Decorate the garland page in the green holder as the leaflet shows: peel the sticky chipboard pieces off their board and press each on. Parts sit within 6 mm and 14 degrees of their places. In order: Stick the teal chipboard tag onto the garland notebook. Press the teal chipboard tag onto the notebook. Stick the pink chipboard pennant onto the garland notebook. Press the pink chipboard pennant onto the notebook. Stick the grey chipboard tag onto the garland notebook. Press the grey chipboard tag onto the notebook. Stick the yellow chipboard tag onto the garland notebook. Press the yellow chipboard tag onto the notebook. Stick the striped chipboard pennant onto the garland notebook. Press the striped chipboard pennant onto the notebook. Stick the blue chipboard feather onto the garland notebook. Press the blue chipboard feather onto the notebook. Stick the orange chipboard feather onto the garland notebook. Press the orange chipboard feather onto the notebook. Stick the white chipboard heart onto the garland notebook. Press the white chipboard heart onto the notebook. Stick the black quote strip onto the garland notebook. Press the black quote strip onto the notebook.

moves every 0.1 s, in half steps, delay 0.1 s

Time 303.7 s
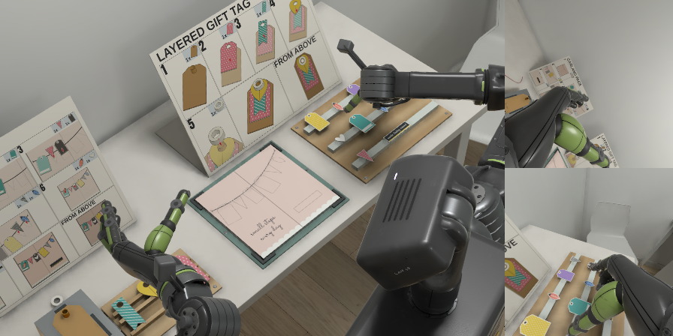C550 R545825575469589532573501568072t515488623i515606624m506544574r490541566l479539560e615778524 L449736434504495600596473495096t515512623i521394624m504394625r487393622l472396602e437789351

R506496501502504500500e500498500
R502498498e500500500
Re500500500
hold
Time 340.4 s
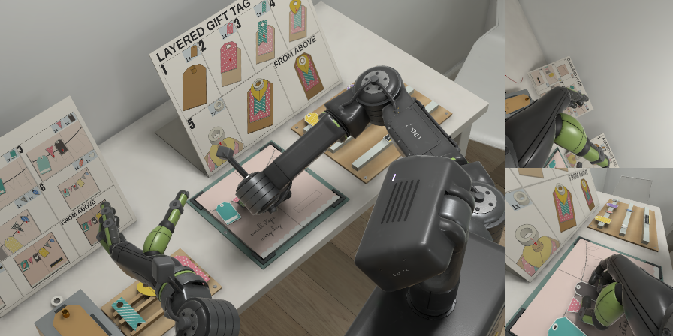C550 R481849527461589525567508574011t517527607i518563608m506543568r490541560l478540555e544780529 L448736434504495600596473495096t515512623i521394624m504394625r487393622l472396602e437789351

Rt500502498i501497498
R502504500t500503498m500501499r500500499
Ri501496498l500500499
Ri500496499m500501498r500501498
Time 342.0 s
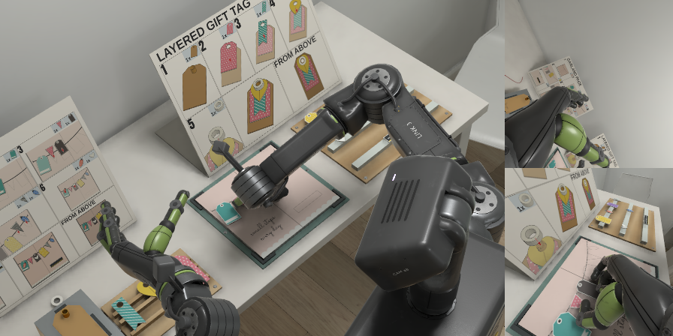C550 R479846526462590520567512573022t517521606i517573608m506543573r490541563l479539558e544778529 L448736434504495600596473495096t515512623i521394624m504394625r487393622l472396602e437789351

R484514483490500499500m500500501l500500501
R495520494r500499501
R500514498r500499501
Ri499501501
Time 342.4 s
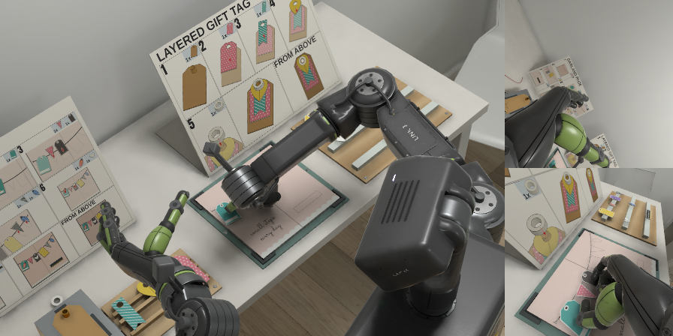C550 R476848523463591516567515573021t517521606i517572606m506543574r490541565l478539559e541779527 L449736434504495600596473495096t515512623i521394624m504394625r487393622l472396602e437789351

R500510498r500500501
Ri499501502
R502506500t500496501i498506503
R507492505i498507503
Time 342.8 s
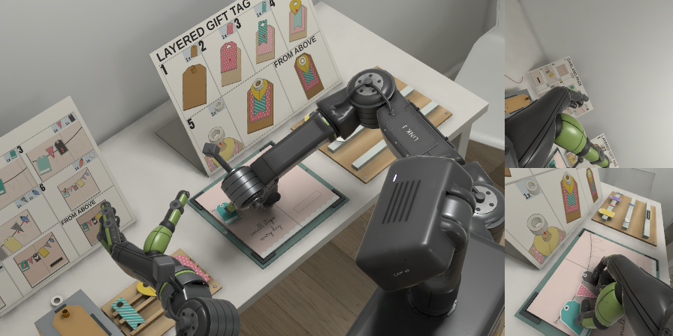C550 R475848523463592516567515573022t517521606i517572606m506543574r490540566l478539559e540779527 L448736434504495600596473495096t515512623i521394624m504394625r487393622l472396602e437789351

R513474515i498508503
R529460535500502502500i498506501
R543458552502502500500i500500499
R555472567506502499500i500498499
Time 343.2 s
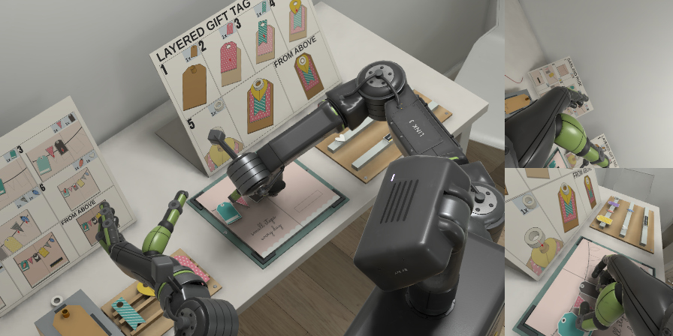C550 R479843528463591516567515572029t517517607i515580609m506543574r490540566l478539559e545777529 L448736434504495600596473495096t515512623i521394624m504394625r487393622l472396602e437789351

R559488577508504499500
R562496581510506497500i500498500e562492514
R562498581510506497500
R560498579510504497500
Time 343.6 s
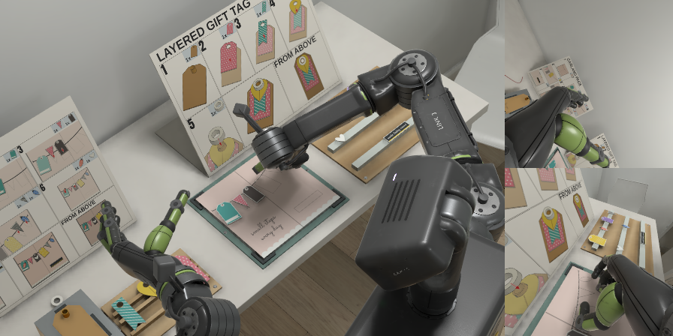C550 R493840545465591522570510571028t517517607i516577608m506543574r490540566l478539559e560774533 L448736434504495600596473495096t515512623i521394624m504394625r487393622l472396602e437789351

R559498577510504497500
R561498577510506497500
R561500577510506497500
R555504571508504499500
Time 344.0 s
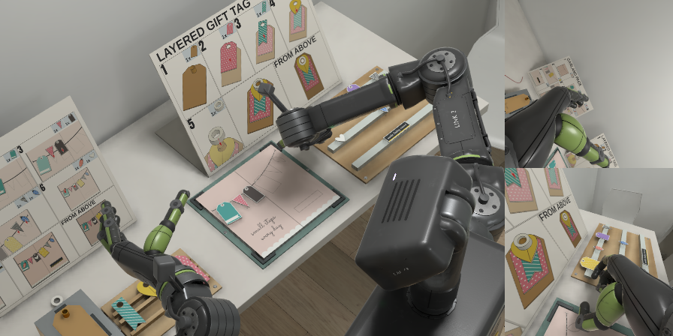C550 R506840563468590529572503569028t517517607i516577608m506543574r490540566l478539559e574775535 L448736434504495600596473495096t515512623i521394624m504394625r487393622l472396602e437789351

R548508562506502499500
R539512547
R527514534
R514508517
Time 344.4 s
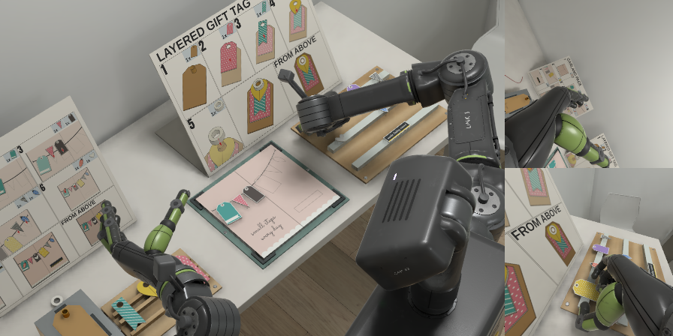C550 R516843576469589533573501568028t517517607i516577608m506543574r490540566l478539559e583777534 L449736434504495600596473495096t515512623i521394624m504394625r487393622l472396602e437789351

R505500506
hold
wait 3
R500496496
R499496494
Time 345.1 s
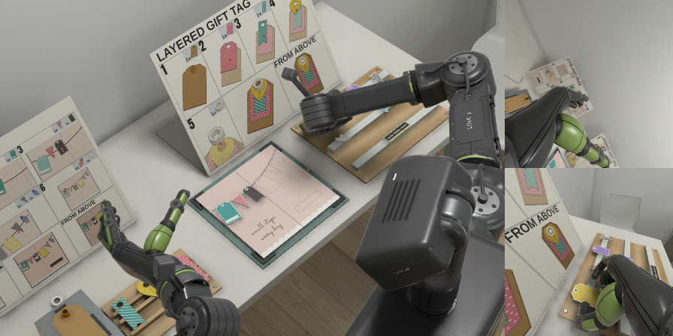C550 R517844578469589533573500568028t517517607i516577608m506543574r490540566l478539559e585777534 L448736434504495600596473495096t515512623i521394624m504394625r487393622l472396602e437789351

hold
hold
hold
R500506498
R500516498
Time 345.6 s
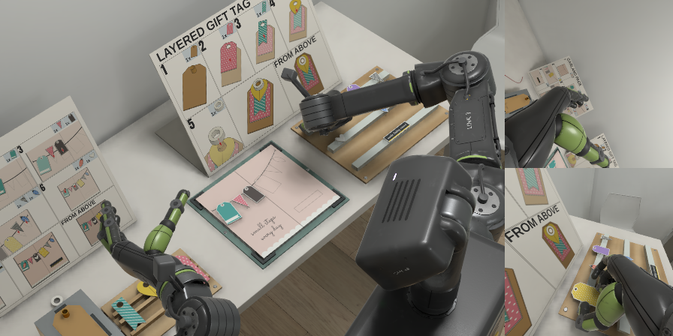C550 R517844577469589533573500568028t517517607i516577608m506543574r490540566l478539559e584777534 L448736434504495600596473495096t515512623i521394624m504394625r487393622l472396602e437789351

R500520498e490502501
R500516498e490500501
R500508498e496500500
Re498502500
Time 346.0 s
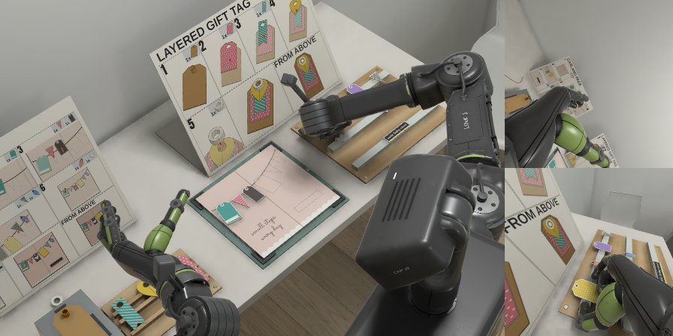C550 R517848577469589533573500568028t517517607i516576608m506543574r490540566l478539559e583778534 L449736434504495600596473495096t515512623i521394624m504394625r487393622l472396602e437789350

Rt499500500
Ri500501500
hold
R502500498
R502498498t499499500
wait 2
Rt500505500i500495501
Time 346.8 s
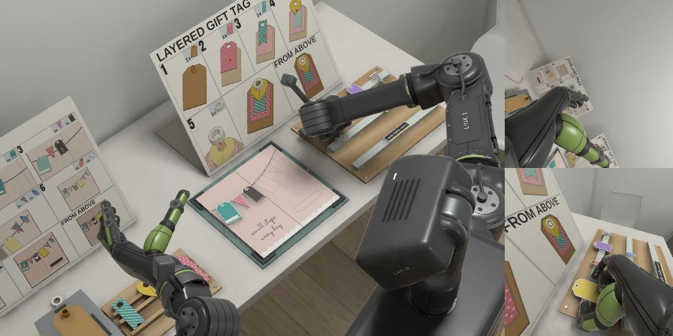C550 R517848577469589533573500568028t516517607i516577607m506543574r490540566l478539559e583778534 L448736434504495600596473495096t515512623i521394624m504394625r487393622l472396602e437789350

hold
hold
Rt501502500i501495500
Ri501495500
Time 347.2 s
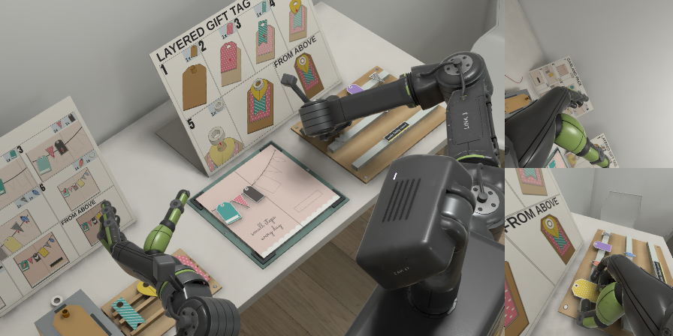C550 R517848577469589533573500568021t516522607i517572608m506543574r490540566l478539559e583778534 L448736434504495600596473495096t515512623i521394624m504394625r487393622l472396602e437789350

Rt500501500i500495500
Rt500503500i500495500
Rt500504500i500501500
Rt500501500i500499500
Rt500501499i501497499m500500499r500500499
Rt500502498i501495498m500500497r500500497l501501498
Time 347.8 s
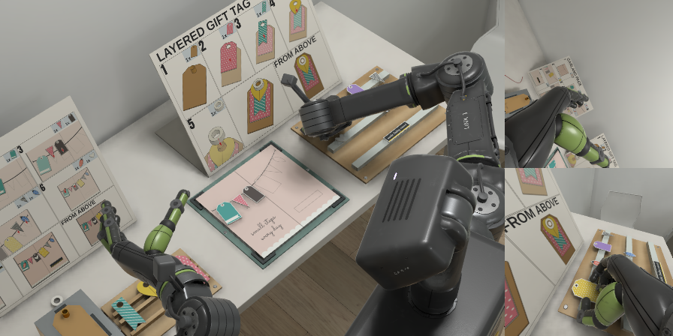C550 R517848577469589533573500568017t517524607i517569608m506543574r490540566l478539559e583778534 L448736434504495600596473495096t515512623i521394624m504394625r487393622l472396602e437789350

Rt500503499i501495499
Rm500500497r500500497l501501497
Rt500502499m500500497r500500497
Rt500503499m500500497l500500498
Ri500495498m500500497r500500497l500500498
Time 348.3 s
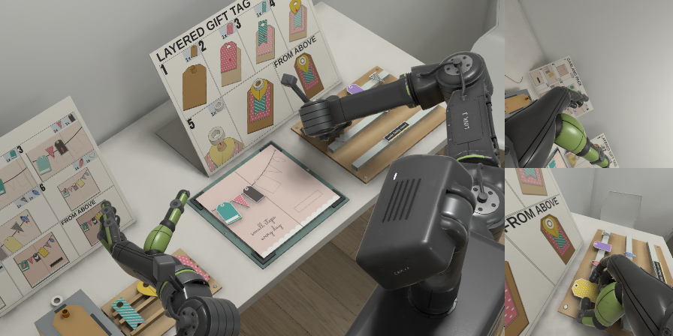C550 R517848577469589533573500568017t517524607i518568608m506544570r490540562l479540556e583778534 L448736434504495600596473495096t515512623i521394624m504394625r487393622l472396602e437789350

Rm500500497l500500498
Rr500501498l500501498
hold
R500496498
R500494498
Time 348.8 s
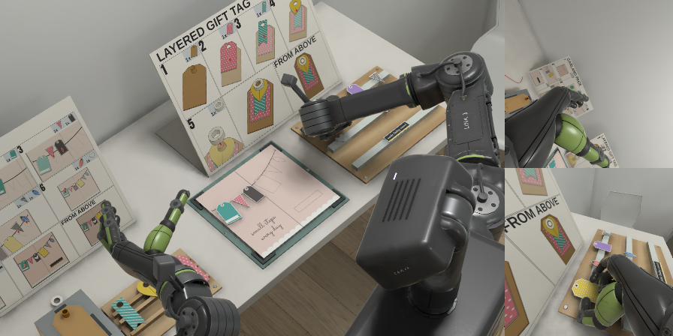C550 R517848577469589533573500568017t517524607i517568608m506544566r490541559l478541553e583778534 L448736434504495600596473495096t515512623i521394624m504394625r487393622l472396602e437789350

R500488498t500502499i501496499m500501499r500501499
R502484498m500501500r500501500
R499478494m500500501r500500501l500500501
R493472485
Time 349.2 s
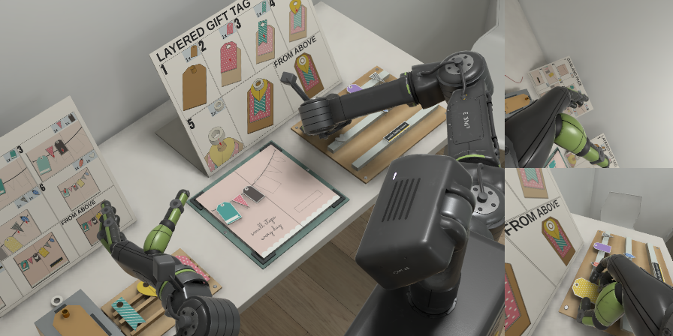C550 R517846577469589533573500568017t517524607i517568608m506544566r490542558l478541553e583777534 L448736434504495600596473495096t515512623i521394624m504394625r487393622l472396602e437789350

R481472470500498500500m500500502
R469478453500494500500
R460488439500490500500
R455496428500486500500e464494501
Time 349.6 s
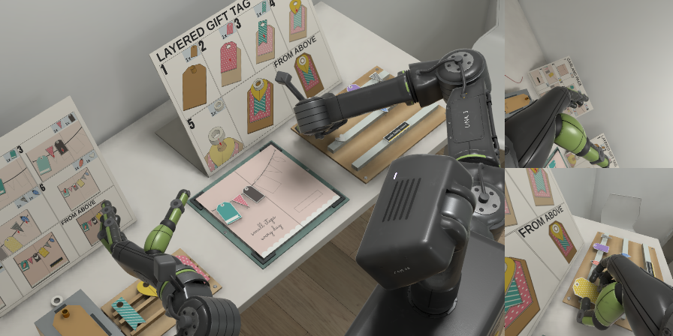C550 R513841571468589532572501570017t517524607i518568608m506544568r490542560l478541554e582776534 L449736434504495600596473495096t515512623i521394624m504394625r487393622l472396602e437789350

R451500422500484500500e454492500
R451500422502486500500
R451502424500486500500
R451504424500486500500
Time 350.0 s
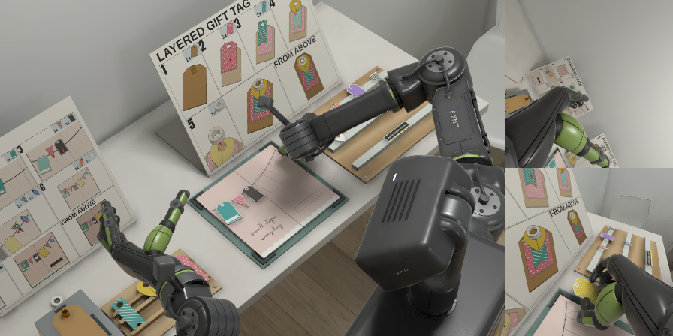C550 R501841555465589529564500577017t517524607i518568608m506544568r490542560l478541554e572775535 L448736434504495600596473495096t515512623i521394624m504394625r487393622l472396602e437789351

R455506430500488500500
R462510439500490500500
R471514452
R479516466498498500500
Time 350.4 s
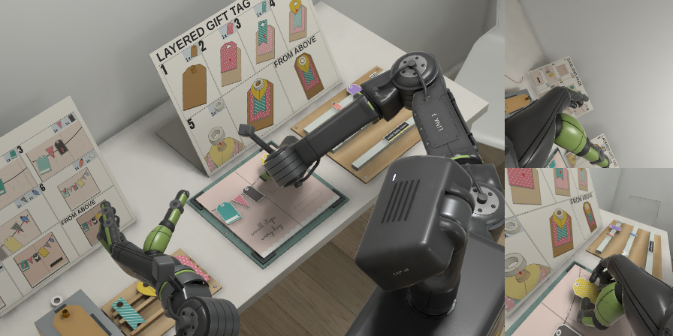C550 R491843540463589526557500582017t517524607i518568608m506544568r490542560l478541554e560776533 L448736434504495600596473495096t515512623i521394624m504394625r487393622l472396602e437789351

R486512477
R495506488
hold
hold
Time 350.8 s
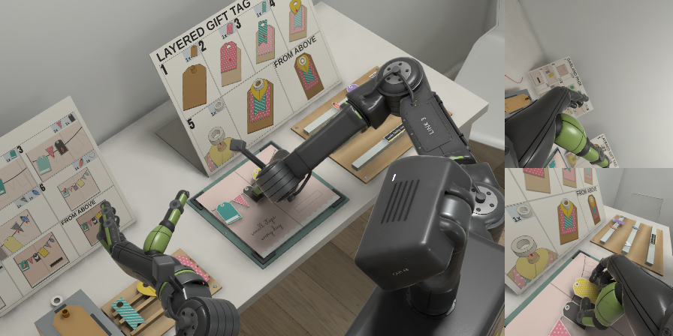C550 R488846535462589525556500583017t517524607i518568608m506544568r490542560l478541554e555778532 L448736434504495600596473495096t515512623i521394624m504394625r487393622l472396602e437789351

hold
hold
R502498502
hold
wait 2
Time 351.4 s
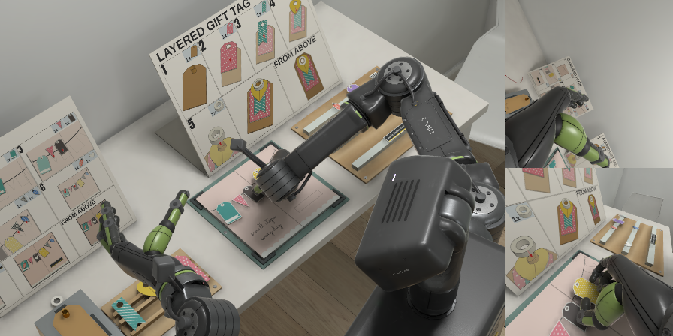C550 R488846535462589525556501583017t517524607i518568608m506544568r490542560l478541554e555778532 L448736434504495600596473495096t515512623i521394624m504394625r487393622l472396602e437789351

R504504500493498507500
R504512502485496511500
R504516502487496507500
R504514500
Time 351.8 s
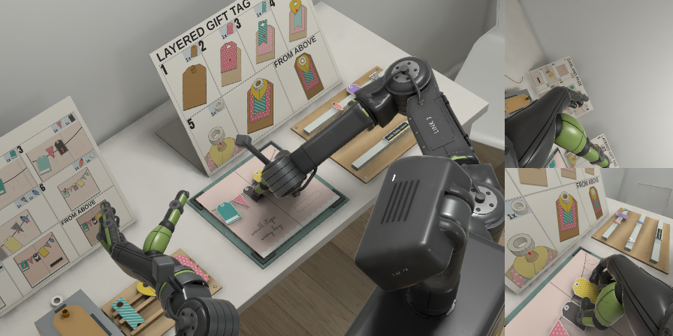C550 R488848535457589518554509583017t517524607i518568608m506544568r490542560l478541554e559778533 L448736434504495600596473495096t515512623i521394624m504394625r487393622l472396602e437789351

R502508500
hold
hold
hold
R502500498i500498500
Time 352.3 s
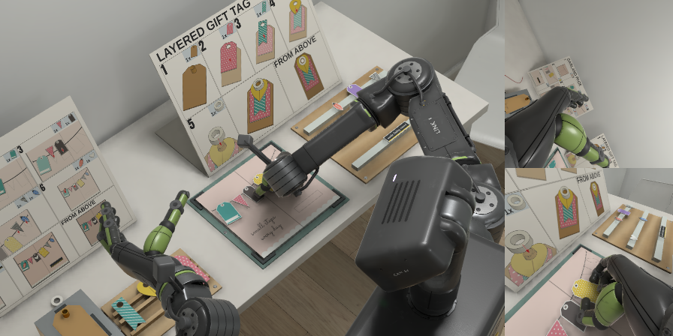C550 R488849535457589517554510584017t517524607i518568608m506544568r490542560l478541554e560779533 L448736434504495600596473495096t515512623i521394624m504394625r487393622l472396602e437789351

R502498498t500501500i500499500
Rt500499500i500501500
Rt500496500i500503500
R502494500500500502500t499494500i499506500
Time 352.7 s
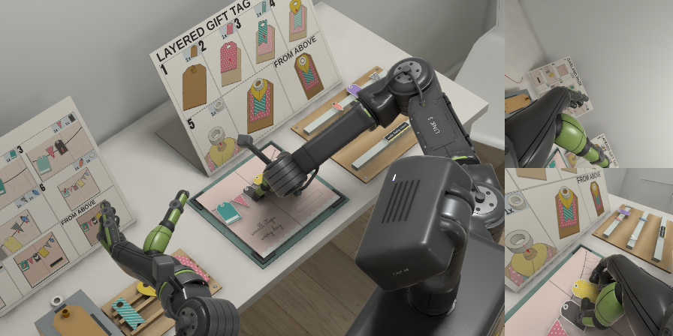C550 R488849535457589517554510584018t517523607i518568608m506544568r490542560l478541554e560779533 L448736434504495600596473495096t515512623i521394624m504394625r487393622l472396602e437789351

R500490498t499494500i499510500m500499503r500500502l500499502
R495482492496500498500t499497499m500499504r500499504l500499504
R488480483492500497500i499503499m500500505r500499505
R480486476489500495500m500500503r500499503l501499503
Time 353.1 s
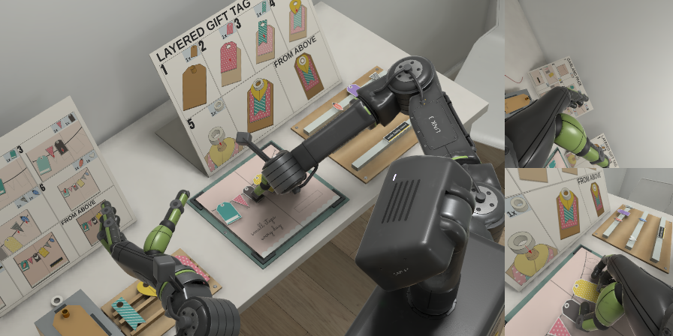C550 R487847534458589515554512583028t516517607i517578608m506543571r490541563l478540557e560778533 L448736434504495600596473495096t515512623i521394624m504394625r487393622l472396602e437789351

R477496470489502493500m500500502r500500502l501500501e467492493
R484510479492502497500i500499500l501500501e473500492
R495520490496500498500r500500501l500500501e488506497
R502516498
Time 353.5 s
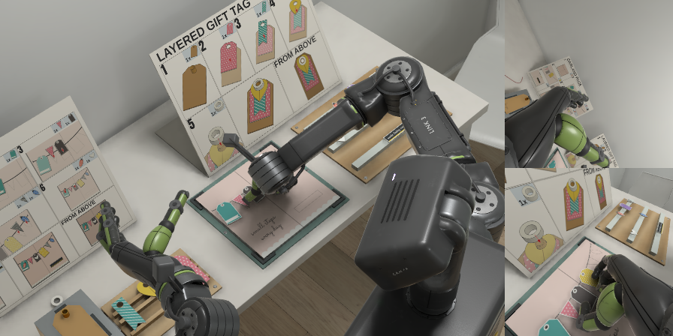C550 R483848529461591509555516582027t516517606i516576606m506543574r490541565l479539559e554777532 L448736434504495600596473495096t515512623i521394624m504394625r487393622l472396602e437789350

hold
Ri499501502
hold
R502506498t501505500i500497502
R509494505
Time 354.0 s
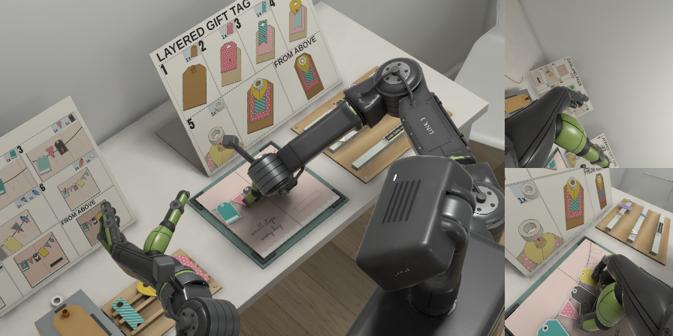C550 R483848529461592510555515582027t516517606i517576606m506543574r490540566l479539560e553778532 L448736434504495600596473495096t515512623i521394624m504394625r487393622l472396602e437789351

R515478515i500496502
R529464533t500502500i500495501
R545462550500502500500i500495500
R554474561500504496500t500501500
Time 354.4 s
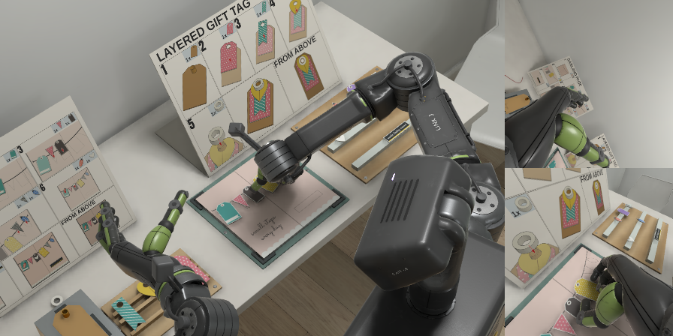C550 R488843535461592509555515582019t517523606i517570608m506543574r490540566l479539560e559776533 L448736434504495600596473495096t515512623i521394624m504394625r487393622l472396602e437789351

R559484569499504492500t500503500
R561492575499506490500t500501499i500498499
R561496575499506488500t500505498i501493497m500500498r500500498l500500498
R561498573499506488500t500501499i500498499m500500501r499500500l501500500
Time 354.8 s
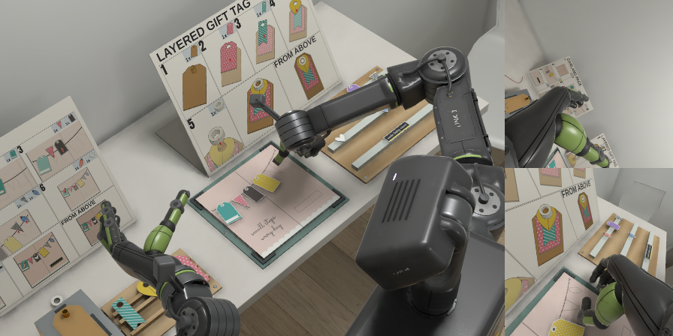C550 R501841550467594509559513580015t517525606i517567607m506543574r490540566l479539560e573774535 L448736434504495600596473495096t515512623i521394624m504394625r487393622l472396602e437789350

R561498571499506488500t501505499i501496499m500500498r500500498l500500498
R561498571499508488500t500499502i499504502m500500501r500500501l500500501e534494497
R559496573499508488500t500499501l500500501
R559496573499506488500t500498501
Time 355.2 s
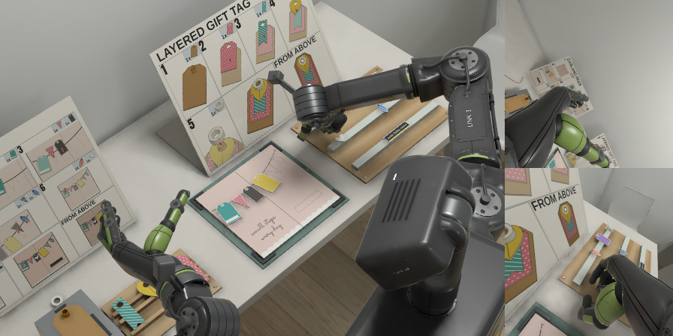C550 R515841566476597509564509576012t517528606i518565607m506543573r490540565l478539559e583774534 L448736434504495600596473495096t515512623i521394624m504394625r487393622l472396602e437789351

R561498573499506488500r500500501
R561498571499508488500
R561496571499508488500
R559496571499508488500
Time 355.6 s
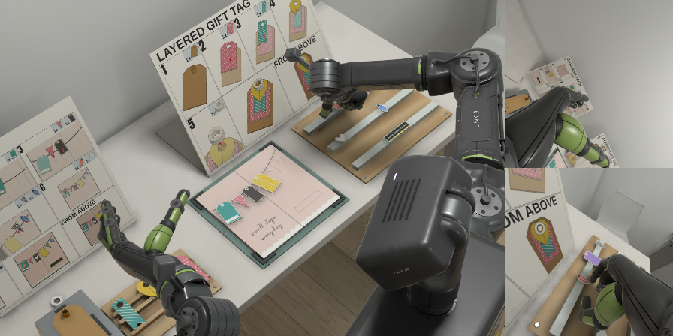C550 R529841583486599508568504573014t517526606i517568608m506543574r490540566l479539560e588775533 L449736434504495600596473495096t515512623i521394624m504394625r487393622l472396602e437789351

R559498573499508490500
R559500571499506490500
R559500569499506490500
R552504561499504494500
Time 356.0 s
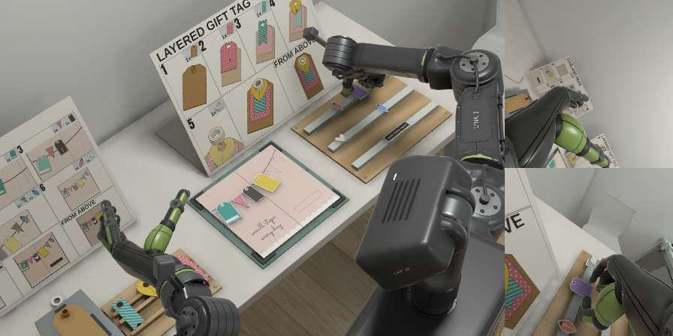C550 R543841599494600506572500569014t517526606i517568608m506543574r490540566l479539560e588776534 L448736434504495600596473495096t515512623i521394624m504394625r487393622l472396602e437789351

R545510554502502498500
R538510543e490500501
R527508532
R514500517502500500500
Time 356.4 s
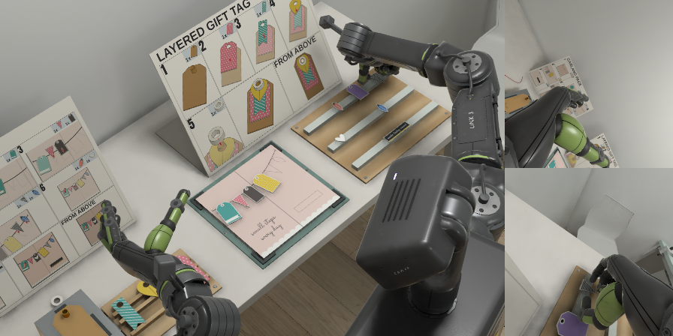C550 R552844610496600506573499568014t517526606i517568608m506543574r490540566l479539560e586777534 L449736434504495600596473495096t515512623i521394624m504394625r487393622l472396602e437789351

hold
R500496498
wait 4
R499496494
hold
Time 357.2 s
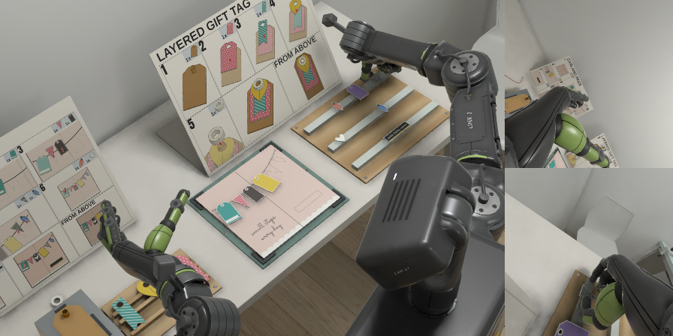C550 R553844612496600506573499568014t517526606i517568608m506543574r490540566l479539560e585777534 L449736434504495600596473495096t515512623i521394624m504394625r487393622l472396602e437789351

hold
hold
R500508498
R500518500500498500500
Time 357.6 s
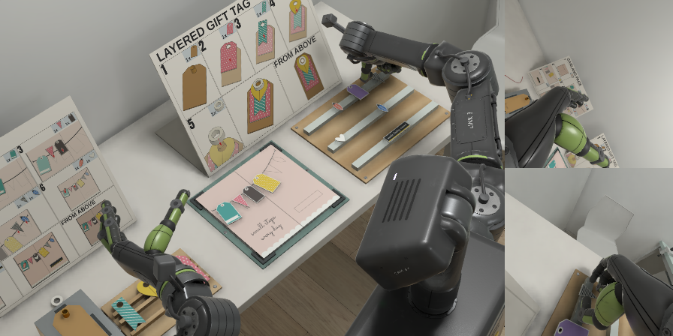C550 R553844611496600506573499568014t517526606i517568608m506543574r490540566l479539560e586777534 L449736434504495600596473495096t515512623i521394624m504394625r487393622l472396602e437789351

R502518500
R502516498
hold
hold
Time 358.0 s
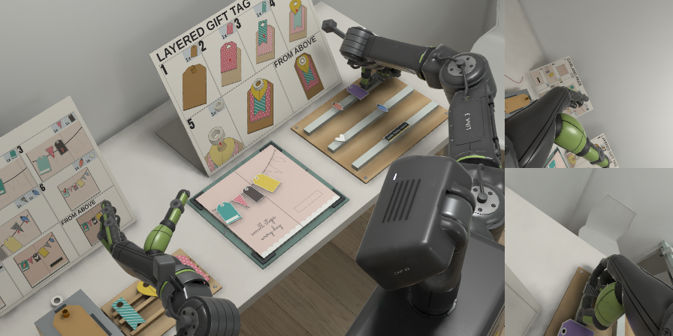C550 R553848612496600506573499569014t517527606i517568608m506543574r490540566l479539560e585778534 L449736434504495600596473495096t515512623i521394624m504394625r487393622l472396602e437789351

hold
R500502498
R500500498t500499501
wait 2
Rt501504501i501495500
hold
Ri501495500
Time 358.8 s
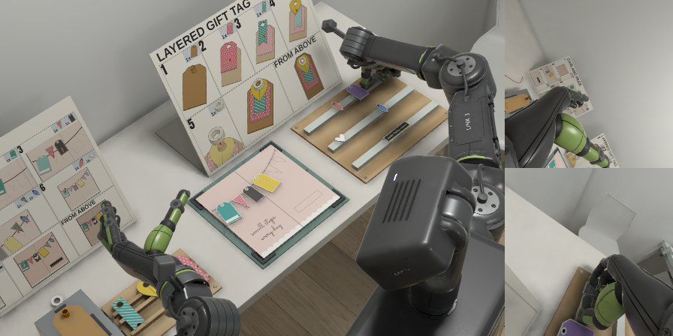C550 R553848612496600506573499569013t517527606i517567608m506543574r490540566l479539560e584778534 L449736434504495600596473495096t515512623i521394624m504394625r487393622l472396602e437789351

R502500498t500503500i500497500
Ri499500500
Rt500499500i500499500
Rt500499499i500497499m500500499r500500499l500500499
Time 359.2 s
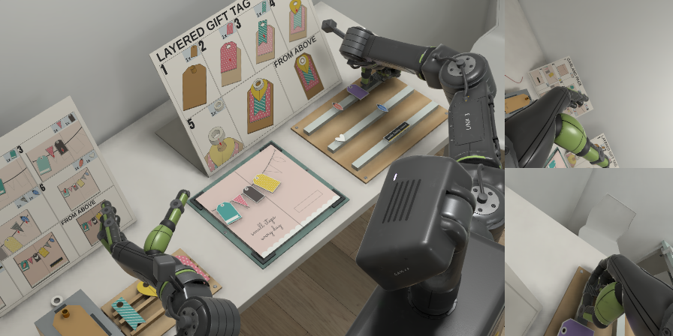C550 R553848612496600506573499569006t517531606i518563608m506543574r490540566l479539560e584778534 L449736434504495600596473495096t515512623i521394624m504394625r487393622l472396602e437789351

Rt501501499i501496498m500500497r500500497l501500497
Rt500501499
Rt500503499i500496499m500500497r500500497l501500497
Rt500502500m500500497r500500497l500500498
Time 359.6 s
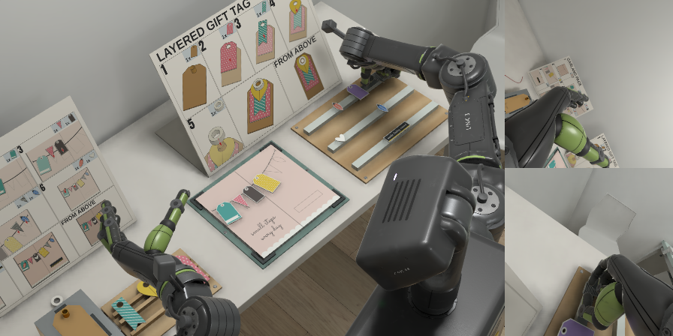C550 R553848612496600506573499569006t518531605i518561607m506543571r490540563l479539557e584778534 L449736434504495600596473495096t515512623i521394624m504394625r487393622l472396602e437789351

Rm500500497r500500497l500500498
Rm500500497l500501498
hold
Ri501496499m500501498r500501499l500501499
hold
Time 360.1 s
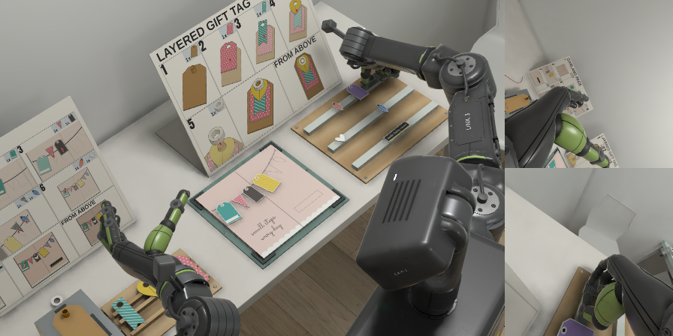C550 R553848612496600506573499569005t518532606i518561607m506544566r490540560l479540554e584778534 L449736434504495600596473495096t515512623i521394624m504394625r487393622l472396602e437789351

hold
R502496498r499501499
R502492498
R500486498t500502498l500501499
R500482498t500500499i500498499
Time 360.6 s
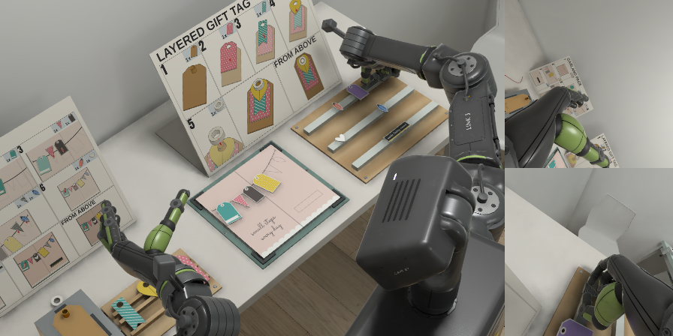C550 R553847612496600506573499569006t518532606i518561608m506544566r490541559l478541554e585778534 L448736434504495600596473495096t515512623i521394624m504394625r487393622l472396602e437789351

R502486498m500500501l501500500
R502492498r500500501l501499501
Rm500500502
hold
R497496494
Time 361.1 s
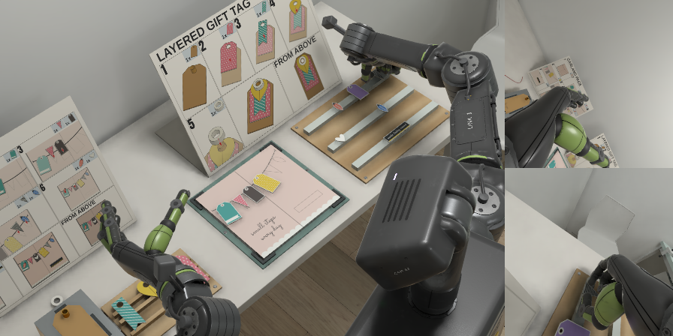C550 R553845612496600506573499569006t518531606i518561608m506544567r490541559l479540554e585777534 L449736434504495600596473495096t515512623i521394624m504394625r487393622l472396602e437789351

R486494483
R473490468
R459488452500498500500
R448490441500494500500
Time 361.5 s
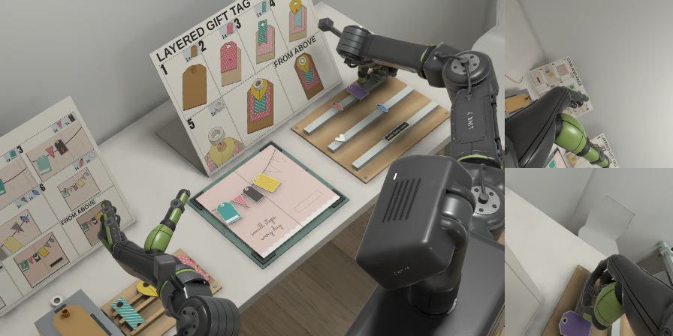C550 R550845608496600506573499569006t518531606i518561608m506544568r490541560l479540554e586777534 L449736434504495600596473495096t515512623i521394624m504394625r487393622l472396602e437789351

R441494433500490500500
R437496430500488500500
R435496428500486500500t499502499i500497499m500500499
R433498428498486500500r500500499
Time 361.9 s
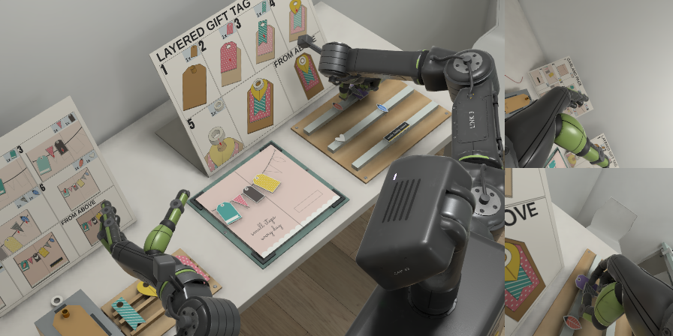C550 R537844595496600506568498573006t518531606i518561608m506544568r490541560l479540554e586776534 L448736434504495600596473495096t515512623i521394624m504394625r487393622l472396602e437789351

R435498428498486500500t500502499m500500498r500501499l500501499
R437498428500486500500r500501498e468492503
R435498428500486500500t500500499i501498499r500500499e464490501
R435498428500486500500m500500501r500500501l501499501e456490500
